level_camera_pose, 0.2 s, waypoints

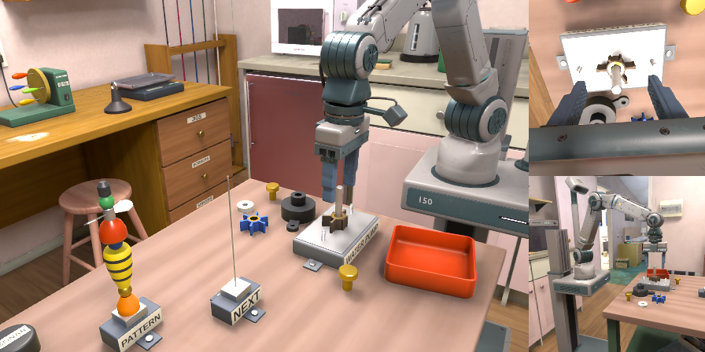R 122 323 660, -2 100 0, -58 -1 -81, 69. Base. Camera 1395, -1 41 91, 100 3 0
R531581415498600500442499419069 B500500500

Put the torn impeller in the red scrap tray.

R531587415499600500442499419069
